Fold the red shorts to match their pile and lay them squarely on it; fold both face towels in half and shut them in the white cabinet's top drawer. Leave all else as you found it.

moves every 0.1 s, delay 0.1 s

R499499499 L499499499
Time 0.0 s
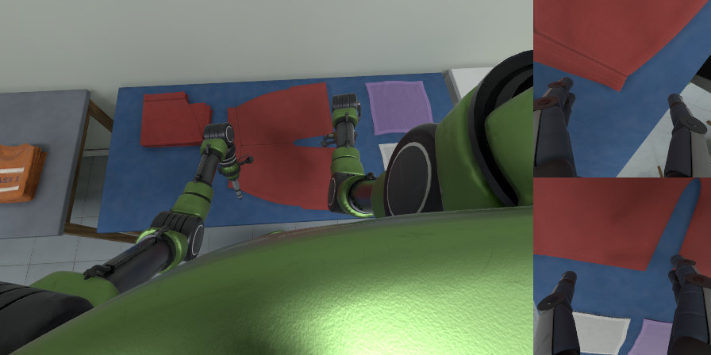C571 R569732354500600500468500595126t500425646i512574647m488574647e552650289 L469732327500600500532500405126t500575645i512426647m488426647e450647263 E481571

B499497495
B495490481
B489481462
R504500498 B485474447
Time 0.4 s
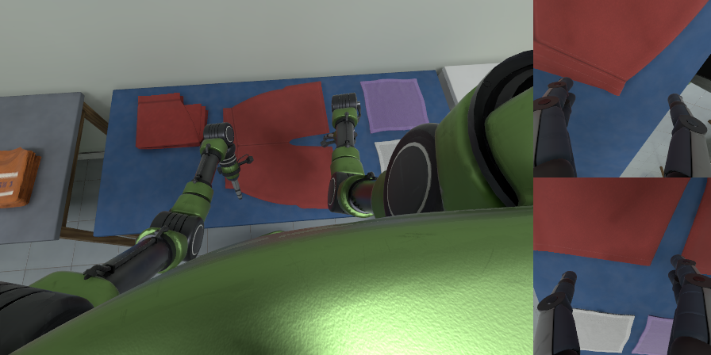C572 R571732354501600500468500595126t500425646i512574647m488574647e555650288 L471733326501600500532499405126t500575645i512426647m488426647e453647263 E481571

B482469439
B482468438
B483471444
B487478456
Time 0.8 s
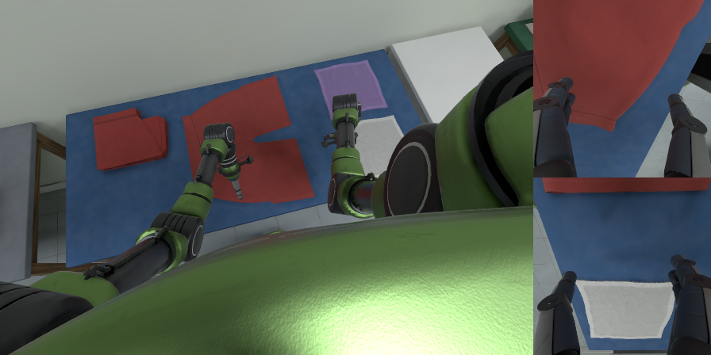C572 R568733353499600500468500595126t500425646i512574647m488574647e547650289 L468732326499600500532500405126t500575645i512426647m488426647e446647261 E481571

B492487472
hold
hold
hold
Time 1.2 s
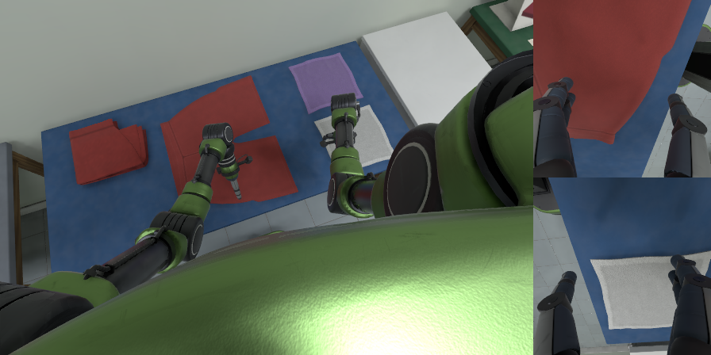C571 R567732354500600500468500595126t500425646i512574647m488574647e550650289 L467732327500600500532500405126t500575645i512426647m488426647e448647264 E481571

L501500500
hold
hold
hold
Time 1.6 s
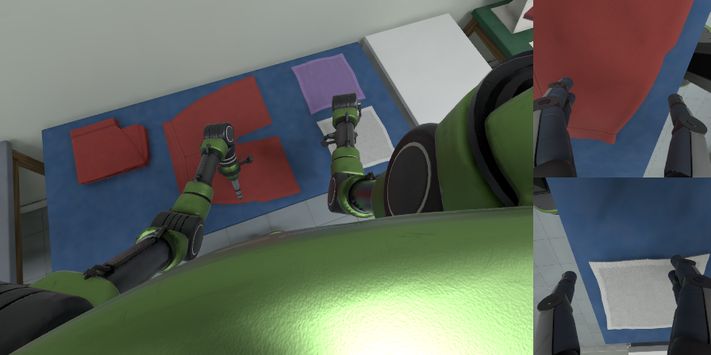C572 R569732354500600500468500595126t500425646i512574647m488574647e553650288 L470732327500600500532500405126t500575645i512426647m488426647e450647263 E481571

hold
hold
hold
hold
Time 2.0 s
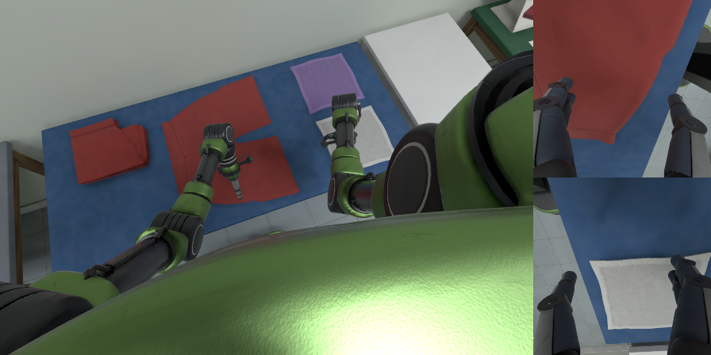C571 R569732354500600500468500595126t500425646i512574647m488574647e552650289 L469732327500600500532500405126t500575645i512426647m488426647e450647263 E481571

hold
hold
E505498
E525493
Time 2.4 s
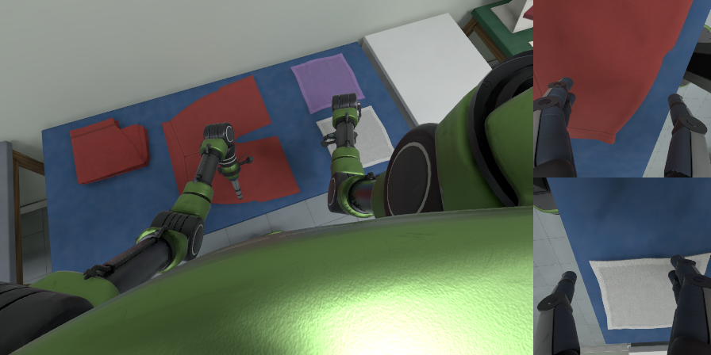C571 R569732354500600500468500595126t500425646i512574647m488574647e552650288 L469732327500600500532500405126t500575645i512426647m488426647e450647263 E481571

E552486
E571480
E569481
E547487
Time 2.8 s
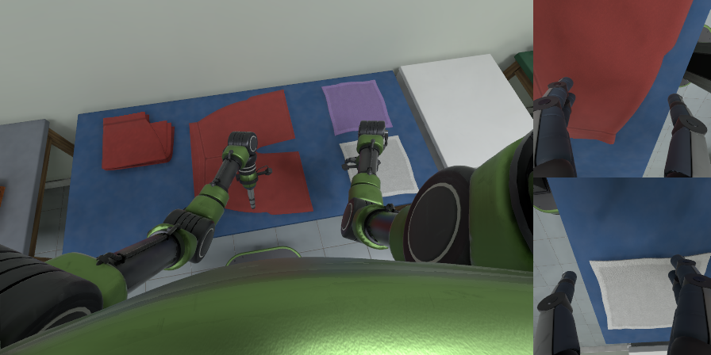C568 R595733333500600500492500600126t500425646i512574647m488574647e563651273 L492733330500600500508500400126t500575645i512426647m488426647e458648273 E495567

hold
hold
hold
hold
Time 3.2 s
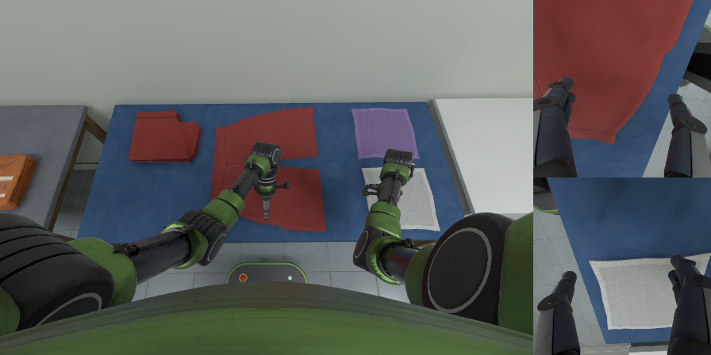C566 R603734324500600500500500600126t500425646i512574647m488574647e566652268 L500734330500600500500500400126t500575645i512426647m488426647e461648277 E500566

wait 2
R498500499501502500500t500505500i500495500m500495500 L497499500500498500500t500495500i500505500m500505500
R497500499501505500500t500512500i500488500m500488500 L495499500500495500500t500488500i500512500m500512500
R496501498502507500500 L492498500500493500500t500488500i500512500m500512500
R496501498502509501500t500511499i500489499m500489499 L491498500500491500500t500489500i500511500m500511500
R495501497502510501500t500511499i500489499m500489499 L490498501500490500500t500489500i500511500m500511500
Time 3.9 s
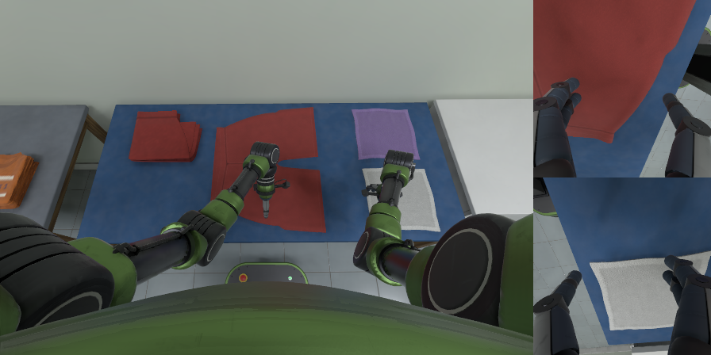C566 R603734324500600501504499600112t500435646i512564647m488564647e566652267 L499734331500600500504500400112t500565646i512436647m488436647e460648276 E500566

R495501498503511501500t500511500i500489500m500489500 L489498501500489500500t500489500i500511500m500511500
R494501497503512501500t500512500i500488500m500488500 L488498501500488500500t500489500i500511500m500511500
R494502497504513501500t500513500i500487500m500487500 L488498501500487500500t500489500i500511500m500511500
R493502497504514501500t500512500i500488500m500488500 L487498502501486500500t500489500i500511500m500511500
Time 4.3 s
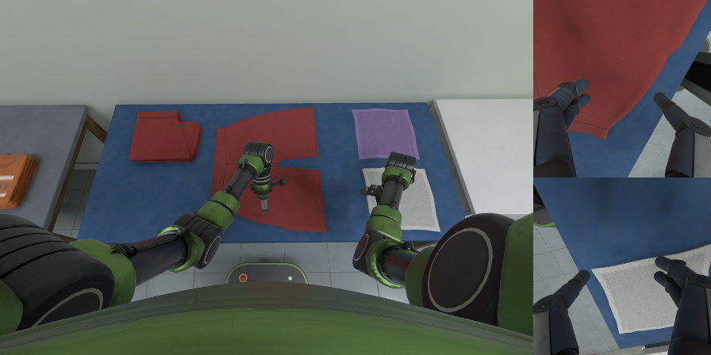C566 R601735323499600504518496598083t500449645i512549647m488549647e565652265 L495733331500600500518500402085t500551646i512450647m488450647e458650274 E500566

R492502497504515501500t500512500i500488500m500488500 L487498501500485500500t500489500i500511500m500511500
R492501497504516501500t500512500i500488500m500488500 L486497502500484500500t500489500i500512500m500512500
R491501497504516501500t500508500i500494500m500494500 L485497502500483500500t500497500i500502500m500502500
R490501496504517501500t500502500 L484497502501483500500t500492498i500506499m500506499
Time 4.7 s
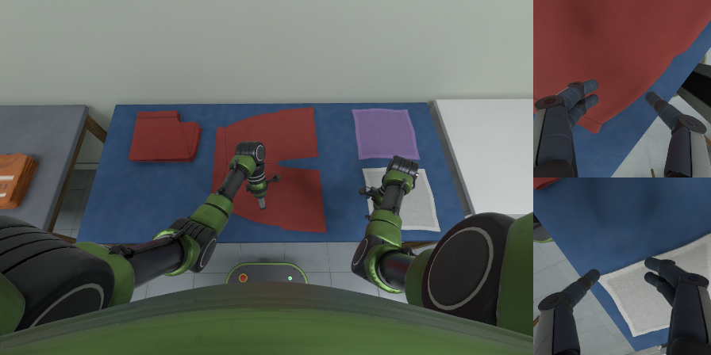C566 R599736323499600509534492594055t500464645i512535647m488535647e564653262 L491732332500600499534500406059t500539646i512463647m488463647e455651272 E500566

R489501496504518501500t500506499i500496499m500496499 L484498502500482500500t500497500i500503500m500503500
R489500496503519501500t500516496i500487498m500487498 L484497502500481500500t500492499i500507499m500507499
R488499495503519502500t500505500i500496500m500496500 L484497502500481500500t500481495i500515497m500515497
R488499495502519503500t500497501i500501501m500501501 L483497502500480500500t500496500i500503500m500503500
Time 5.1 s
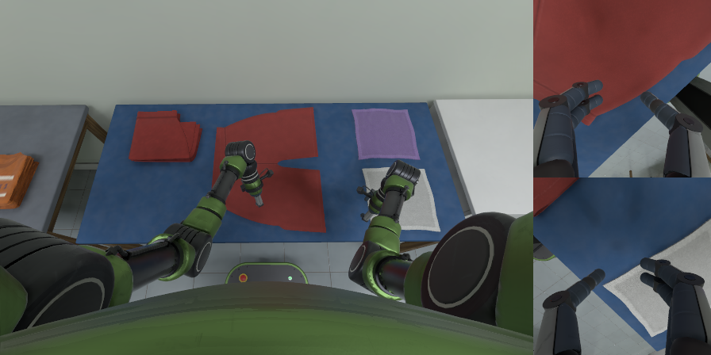C566 R596736322500599512550489586044t500470645i512531646m488531646e563654259 L487732333500600500550500413051t500534645i512466647m488466647e453651270 E500566

R486498495501520503500 L483497502501480500500t500503501i500499501m500499501
R485498495500521503500 L483497503501479500500
R484498495500521503500 L483497502501479500500
R483497495500522503500 L483497502500478500500
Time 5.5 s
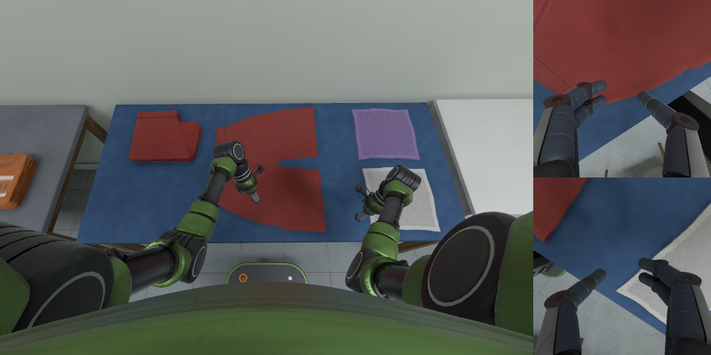C566 R592736321500599514570490571047t500468645i512531647m488531647e560654254 L481731334500600500570500429045t500531645i512469647m488469647e449653265 E500566

R483497494500522503500 L483497502500478500500
R482496494500522503500 L483497502500477500500
R482497493500522503500 L482496502500477500500
R482496494501523503500 L483496502501477500500
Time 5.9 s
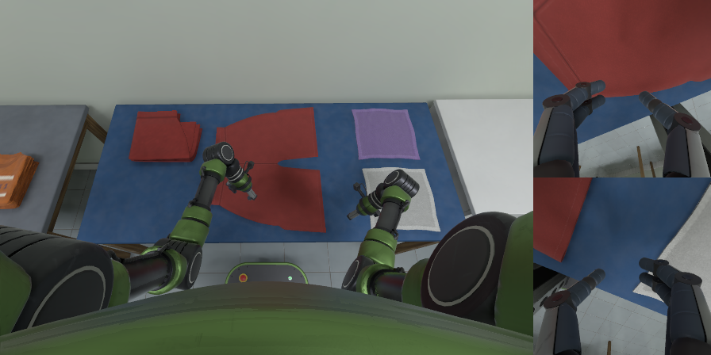C566 R586735319500599513585493551047t500467646i512531647m488531647e557655249 L476730335500600500586500448046t500532645i512469647m488469647e447653261 E500566

R482496494501523504500 L483496502501477500500
R482496494501523504500 L483496502501477500500
R483496494500523504500 L483497502500477500500
R483496494500523503500 L483497502500477500500
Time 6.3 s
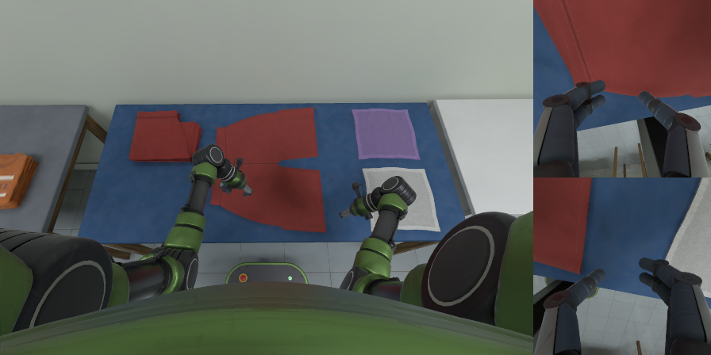C566 R581734318500599514596496528047t500467646i512531647m488531647e553655243 L471729336500600500596500472046t500532645i512469647m488469647e446654257 E500566

R484496495499523502500 L484497502500477500500
R484496495499523502500 L485497502500476500500
R485495495499523502500 L485496502500476500500
R485495495499523502500 L485496502501477500500
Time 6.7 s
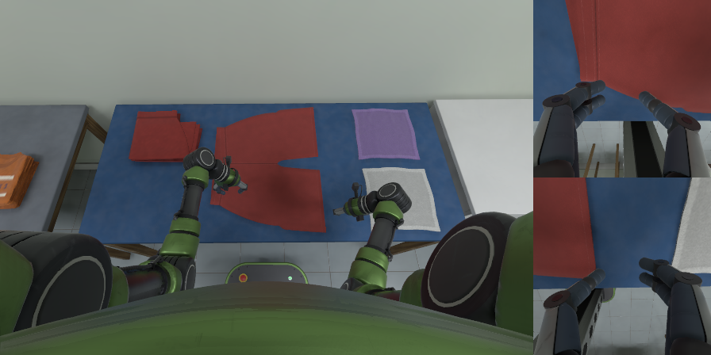C566 R576733316501599512600499502047t500467646i512531647m488531647e550654237 L465728337500600500600500498046t500532645i512469647m488469647e445654253 E500566

R486495494498523502500 L485497501501477500500
R486495495498523502500 L485497502501478500500
R486495495498523501500 L486497501500478500500
R486495496499522501500 L486496501500478500500
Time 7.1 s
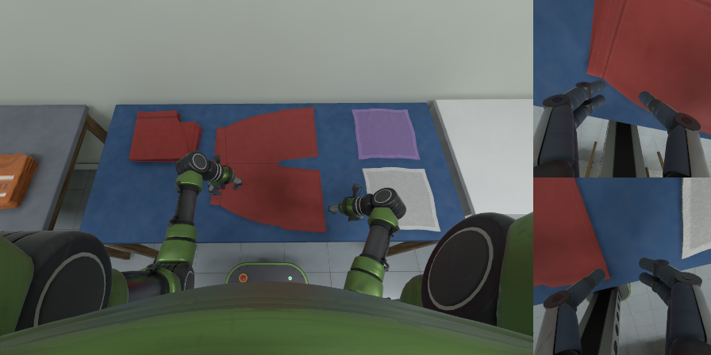C566 R572731315502600510598500480047t500467646i512531647m488531647e548653233 L461727338500600500598500521046t500532645i512469647m488469647e445655250 E500566

R487494495499522501500 L487496501500478500500
R488494495499521502500 L487497501500478500500
R488494495499521502500 L488497501500479500500
R488494495499520502500 L488497501500479501500
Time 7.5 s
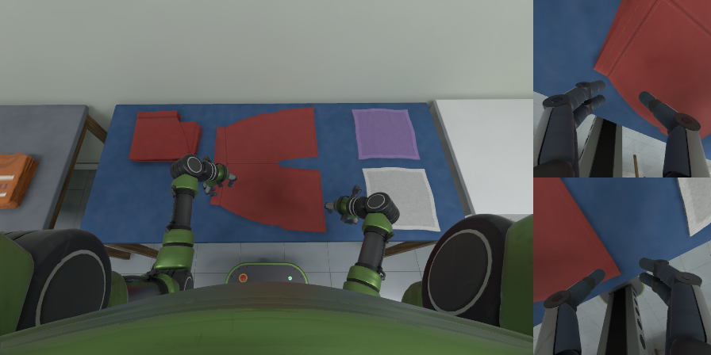C566 R567730314502600507588501453047t500467646i512531647m488531647e546652225 L456726339501600499588500547046t500532645i512469647m488469647e445655246 E500566

R489494496499520501500 L489497502501480501500
R490494496499520501500 L489497501501481501500
R490495496499519501500 L490497500500481500500
R490494496499518501500 L490497500500482500500
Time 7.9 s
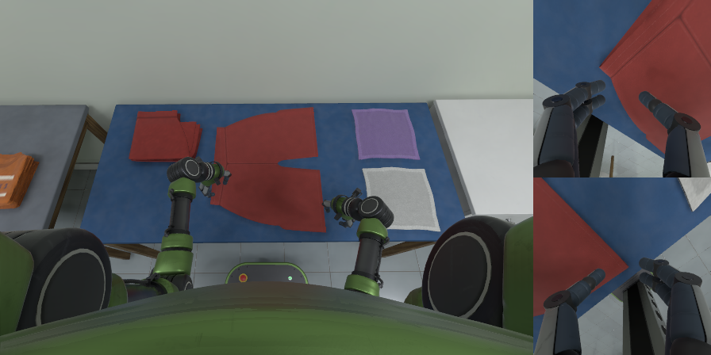C566 R563728312502600505576501435047t500467646i512531647m488531647e545650220 L453725340500600500576500565046t500532645i512469647m488469647e446655243 E500566

R490495496499517501500 L491497501500482500500
R491494496499517501500 L491498501500483500500
R492495496499516501500 L491498501500484500500
R493495496499515501500 L492498500501485500500
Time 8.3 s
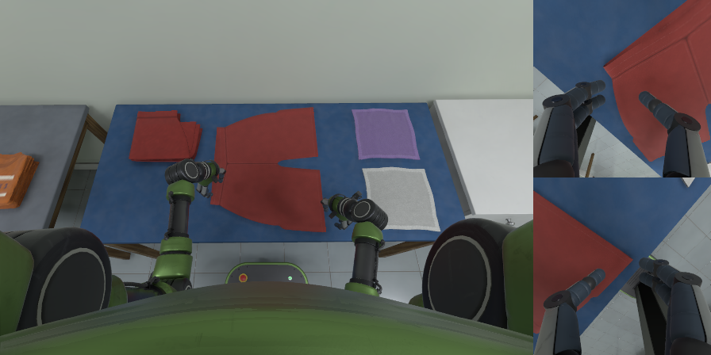C566 R561726312502600503563501423047t500467646i512531647m488531647e546649216 L450725340500600500563500578046t500532645i512469647m488469647e446655242 E500566

R493495497499514501500 L492497500501486500500
R494495497499513501500 L493497500501487500500
R494496497499513501500 L494498500500488501500
R495496498499512501500 L495498500500488501500
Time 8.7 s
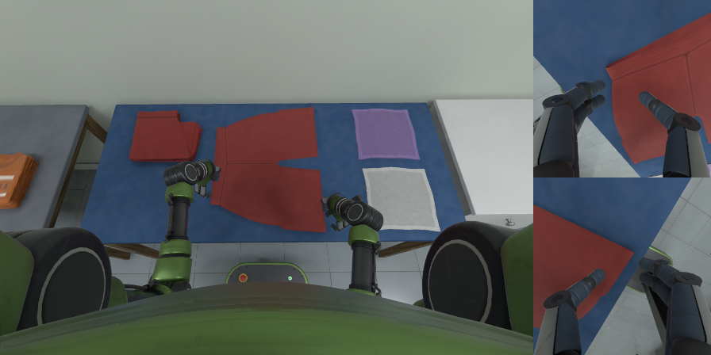C566 R558725311501600501548500412047t500467646i512531647m488531647e548648212 L447724341501600500548499588046t500532645i512469647m488469647e446654240 E500566

R495496498500511501500 L495498500500489500500
R496496498500509501500 L495498500500490500500
R496497498500508501500 L496499500500492500500
hold
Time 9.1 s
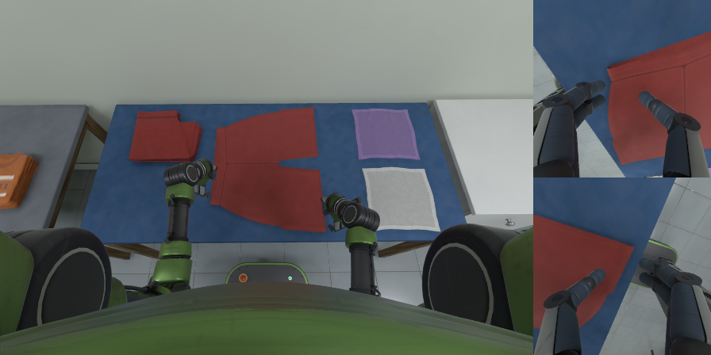C566 R557724310500600501539500408047t500467646i512531647m488531647e550647211 L446724341500600500538500592046t500532645i512469647m488469647e446654239 E500566

hold
L500499499
hold
hold
hold
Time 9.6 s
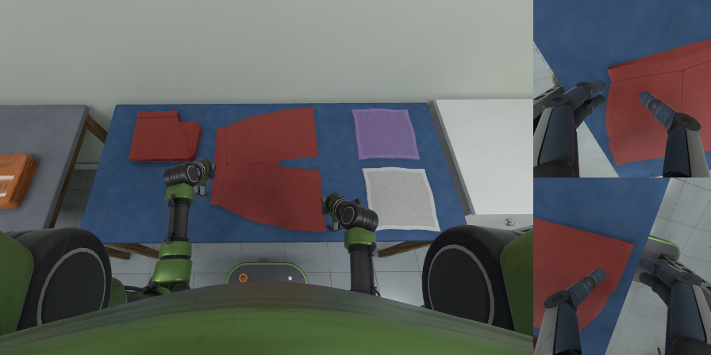C566 R556723310500600500534500406047t500467646i512531647m488531647e550647210 L445724341500600500534500594046t500532645i512469647m488469647e446654239 E500566

hold
hold
R500499498 L500499498
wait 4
R500502499 L500502499
R500508499e501508500 L500508499e500508500
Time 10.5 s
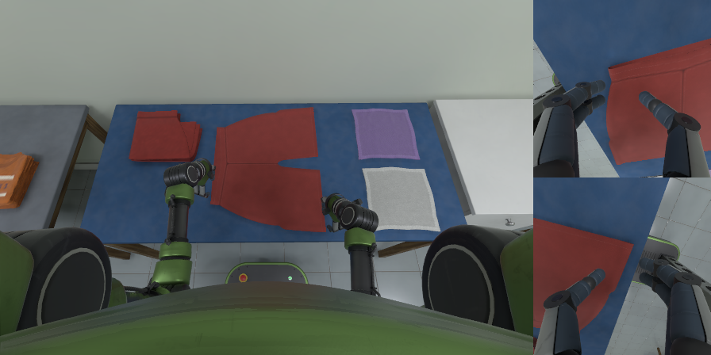C566 R556723310500600500534500406047t500467646i512531647m488531647e550647210 L445723341500600500534500594046t500532645i512469647m488469647e446654239 E500566

R500517499e501517500 L500517499e500517500
R500526499e501525501 L500526500e500525501
R500532499e501528502 L500532500e500528501
R500532499e501529502 L500532500e500528501
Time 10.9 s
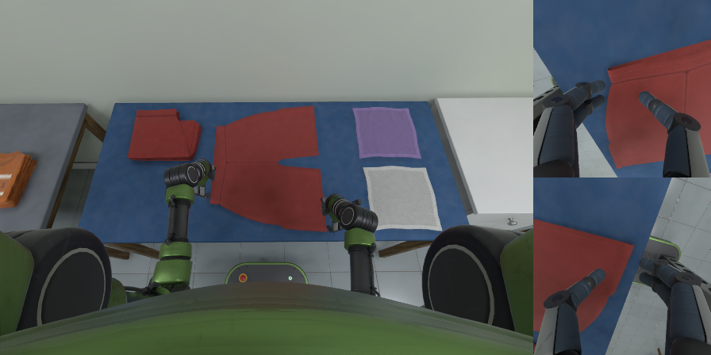C566 R556724310500600500534500406047t500467646i512531647m488531647e550648210 L445724341500600500534500594046t500532645i512469647m488469647e446656239 E500566

R500530499e501528501 L500530499e500528500
R501528499e500528501 L500528499e500528500
R501526499e500528500 L500525499e500528500
R500520499e500527499 L500520499e500528499
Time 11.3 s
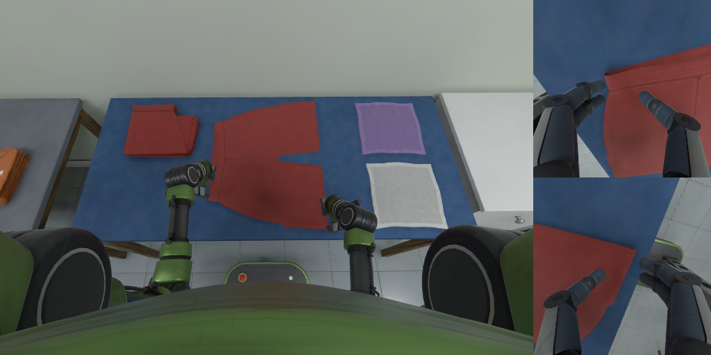C566 R556725310500600500534500406047t500467646i512531647m488531647e550648210 L445725341500600500534500594046t500532645i512469647m488469647e446655239 E500566

hold
R500505499
hold
hold
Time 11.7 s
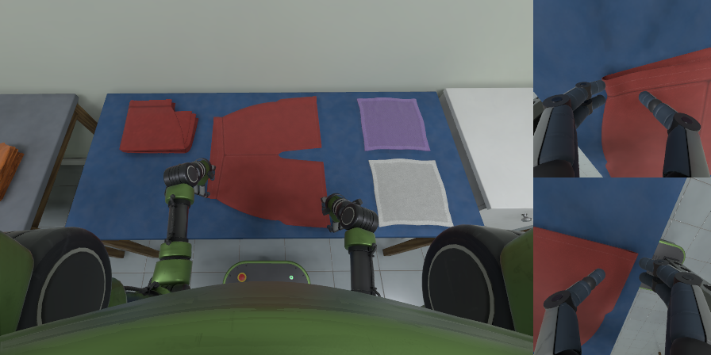C566 R556723309500600500534500406047t500467646i512531647m488531647e550647210 L445723341500600500534500594046t500532645i512469647m488469647e446654239 E500566

R500500500
hold
hold
R499501500 L501502500
R498504501 L502504500
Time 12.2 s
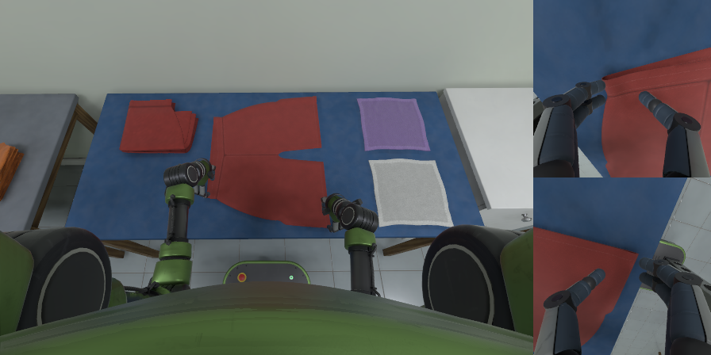C566 R556723310500600500534500406047t500467646i512531647m488531647e550647210 L445723341500600500534500594046t500532645i512469647m488469647e446654239 E500566

R497507502 L503507500
R496510504499500499500 L505509500
R495512504 L506512501
R494513506 L507514501
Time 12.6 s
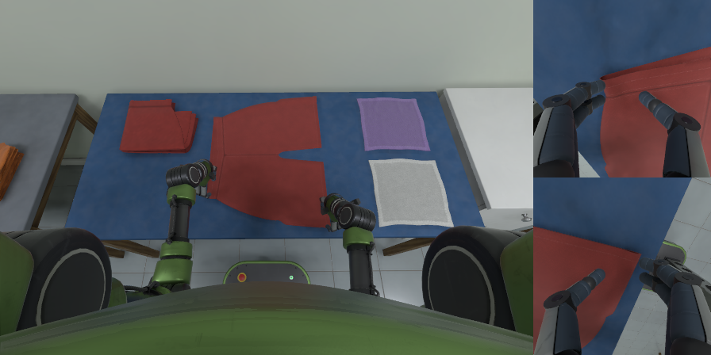C566 R555726311500600500534499406047t500467646i512531647m488531647e552648212 L447726341500600500534500594046t500532645i512469647m488469647e446654240 E500566

R495514506 L507514501500499500500
R494514506 L507513501
R495513504 L506512501
R495510504 L505510500
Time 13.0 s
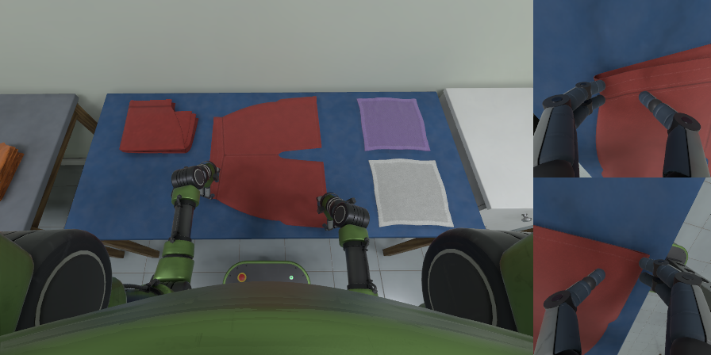C566 R553731313501600499534499406047t500467646i512531647m488531647e554649214 L449731341500600500534500594046t500532645i512469647m488469647e445655241 E500566

R497507502 L503507500
hold
hold
hold
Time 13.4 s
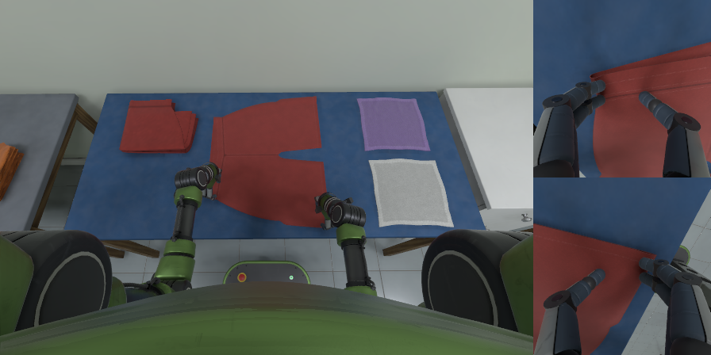C566 R552733314501600499534499406047t500467646i512531647m488531647e554649215 L450733342500600500534500594046t500532645i512469647m488469647e445655242 E500566

hold
R500500500 L500500499
R500502500 L500502499
R500503500 L500503499
R500503499 L500504499
R500503499 L500504499
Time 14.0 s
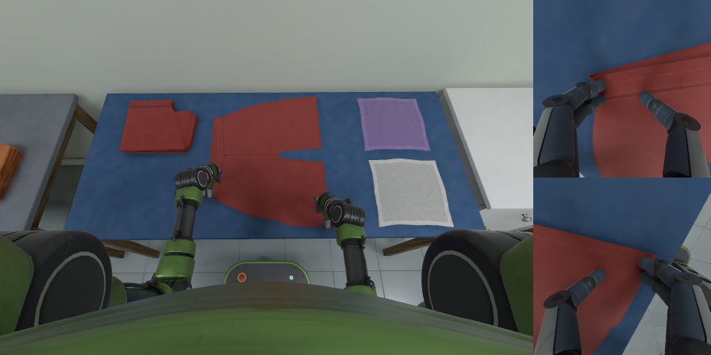C566 R552733314501600499534499406047t500467646i512531647m488531647e554649216 L450733342500600500534500594046t500532645i512469647m488469647e445655242 E500566

R500503499 L500504499
R500503499 L500503499
R500503499 L500503499
R500503499 L501503499i500499500m500499500
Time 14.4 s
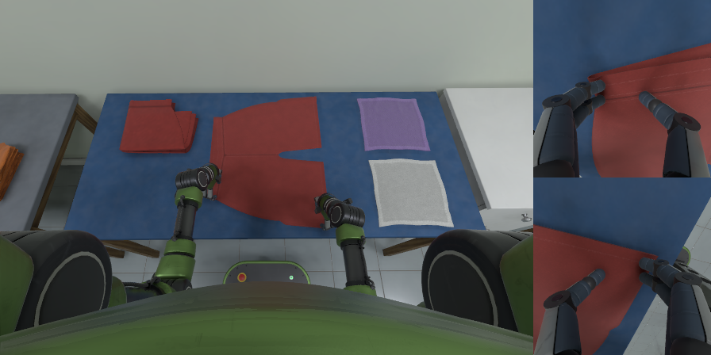C566 R552734314501600499534499406047t500467646i512531647m488531647e554649216 L449734342500600500534500594047t500532645i512469647m488469647e445655242 E500566

R500503499 Lt500501500
L500502499
L500502499
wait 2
Rt500505500i500495500m500495500 Lt500496500i500504500m500504500
L500502499499500500500m500505500
R500502499m500495500 Lt500495500i500505500
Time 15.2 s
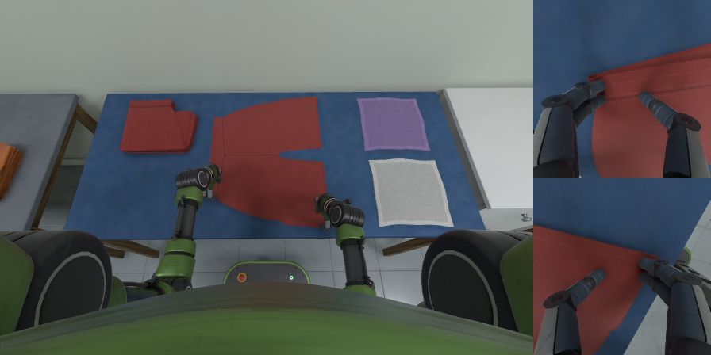C566 R552735314501600500534500406045t500468645i512531647m488530647e554649216 L450735342500600500534500594046t500532645i512469646m488469646e445655243 E500566

Rt500505500i500495500m500495500 L501502500t500495500i500505500m500505500
Rt500505500i500495500m500495500 L501502500499500500500t500495500i500505500m500505500
Rt500505500i500495500m500494500 Lt500495500i500505500m500505500
Rt500506500i500495500m500494500 Lt500495500i500505500m500505500
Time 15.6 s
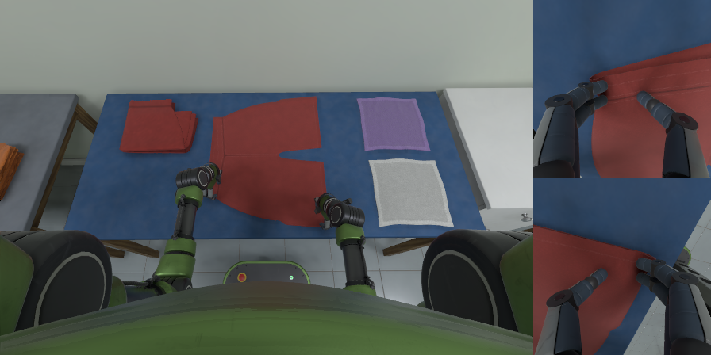C566 R552735314501600500534500406039t500471646i512527647m488527647e554649216 L450734342500600499533501594040t500529646i512473646m488473647e445655243 E500566

Ri500495500m500494500 L500503498t500499500i500505500m500505500
Rt500501500i500495500m500494500 Li500505500m500505500
Ri500495500m500494500 Li500505500m500505500
Ri500495500m500494500 L500502498i500505500m500506500
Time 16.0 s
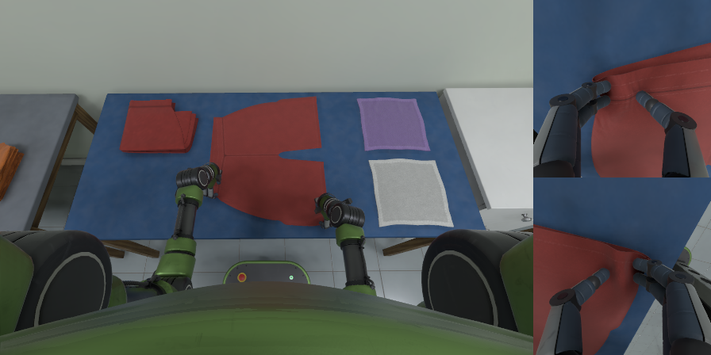C566 R552735314500600500534500406031t500473646i512522647m488522647e554649216 L450734342500600499533501594035t500529646i512477647m488477647e445655243 E500566

Ri500495500m500493500 Li500505500m500506500
Ri500495500m500493499 Lt500499500i500505500m500506500
R500502500i500495500m500493499 Li500505500m500506500
Ri500494500m500493499 L500503499i500505500m500507500
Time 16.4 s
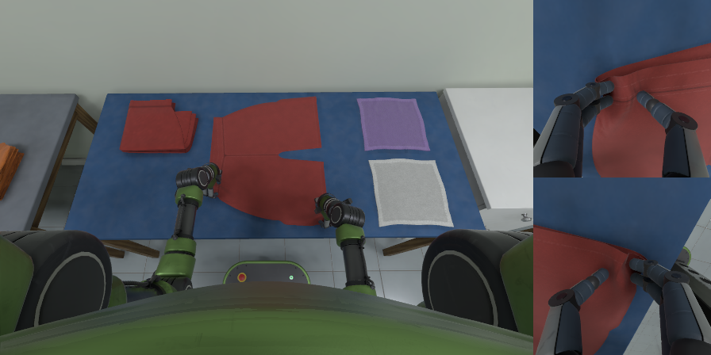C566 R552735314500600500534499406029t500472646i512518647m488518647e554649216 L450734342500600499533501594032t500529646i512481647m488481647e445655243 E500566

Ri500494500m500494500 Li500506500
Ri500494500m500494500 Li500506500m500507499
Ri500494500m500494500 L500502500i500506500m500502499
Ri500494499m500493499 Li500506499
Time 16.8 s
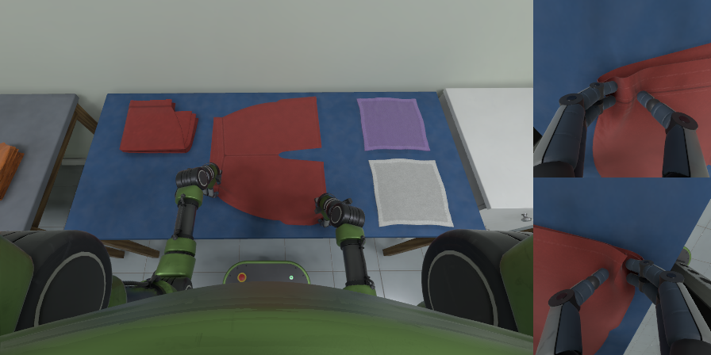C566 R552735314501600500534500406023t500472646i512512647m488512647e554650217 L450734342500600499533501594027t500530646i512487647m488486647e445655244 E500566

Ri500494499m500493499 Li500506499
Ri500494499m500493499 Li500506500
Ri500495500m500494500 Li500506500
Ri500495500m500494499 L500502499i500505500
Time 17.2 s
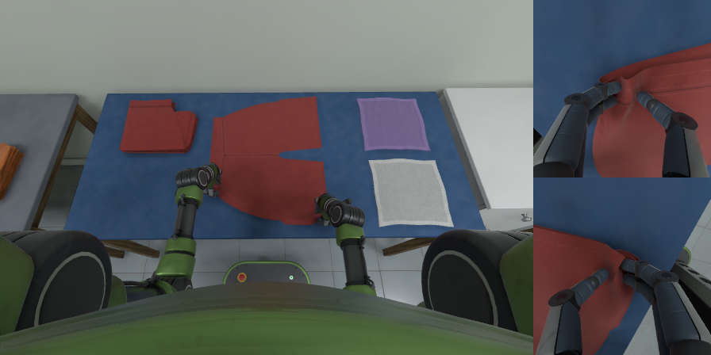C566 R552735314500600500534499406017t500473646i512506646m488507647e554650216 L450734342500600499533501594024t500529646i512492647m488485647e445655243 E500566

Ri500495500m500494499 L500503499i500506500
Rt500503499i500499499m500497498 Li500507499
Rt500515496i500492496m500489495 Lt500492498i500506497m500505498
Rt500526490i500484491m500482490 Lt500480494i500514493m500513495
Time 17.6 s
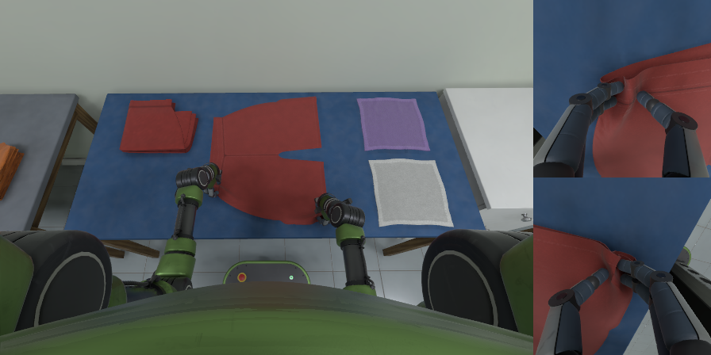C566 R552735314500600500534500406013t500473646i512502646m488503646e554650217 L450734342500600499533501594022t500530646i512495648m488486646e445655243 E500566

Rt500530486i500480488m500479488 Lt500470488i500521488m500520491
Rt500525488 Lt500472488i500520489m500519491
Rt500523489i500484491 Li500517491m500515494
Lt500481491
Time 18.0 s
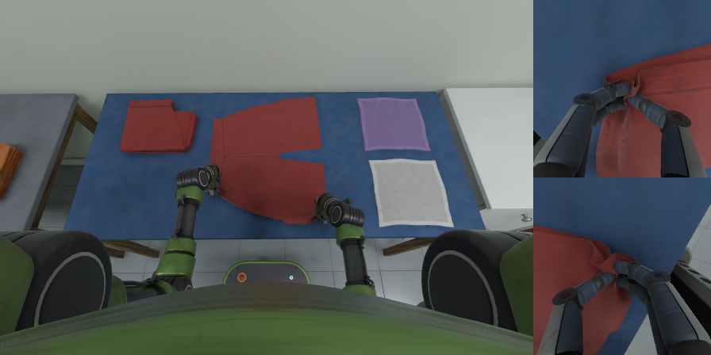C566 R552735314500600500534500406000t500482643i512497643m488497644e554650216 L450735341500600498533502594000t500515642i512503643m488500641e445655243 E500566

hold
Ri500485491
Rt500516494i500495496m500494496 Lt500487495i500507495m500502498
Rt500500499i500516502m500515502 Lt500503501i500485502m500484503
Rt500487502i500529503m500530503 Lt500515503i500471503m500471505
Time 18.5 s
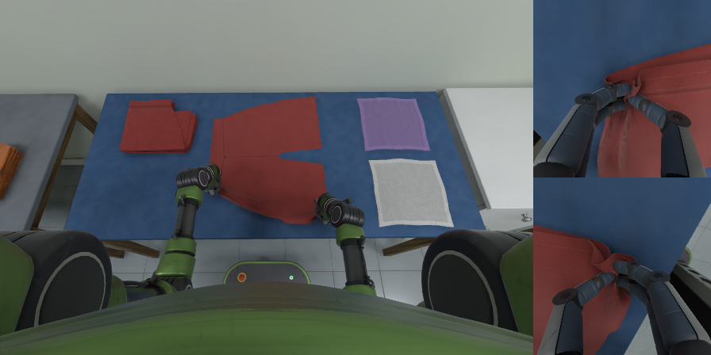C566 R552735314500600500534500406000t500482643i512497643m488497644e554650216 L450735342500600498534502594000t500516642i512503644m488501642e445655243 E500566

Rt500484503i500528503 Lt500519504i500471503m500468505
Rt500482503i500527502m500528502 Lt500520503i500467501m500473502
Rt500487502i500521501m500522501 Lt500515502i500473500m500479501
Rt500490501i500517500m500518500 Lt500512501i500478499m500485500
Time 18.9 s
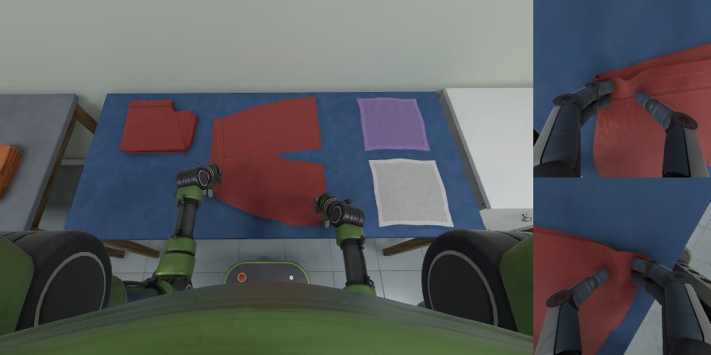C566 R552735314500600500534500406036t500470645i512523646m488523646e554650216 L450735342500600499534501594037t500529645i512477646m488474646e445655243 E500566

Rt500492501i500512500m500513499 Li500485499m500493500
Rt500496500i500506500m500505499 Lt500498500i500501500m500504500
Rt500507499i500493500m500492500 L500501501t500484497i500517499m500515498
Rt500518496i500482498m500481498 Lt500473492i500528497m500523496
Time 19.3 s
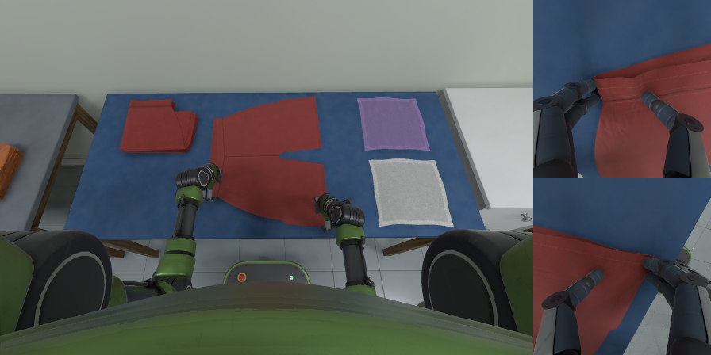C566 R552735314501600500534500406057t500465646i512537646m488540646e554649217 L450735342500600499534501594060t500536645i512457645m488461646e445655243 E500566

R500501500t500528491i500474495m500473495 Lt500469489i500529495m500525494
Rt500526490i500476494m500477494 Lt500480493i500520496m500518496
Rt500515495i500485496m500486497 L500500499t500493499i500509499m500508499
Rt500502502i500495501m500496501 Lt500503504i500501502m500500502
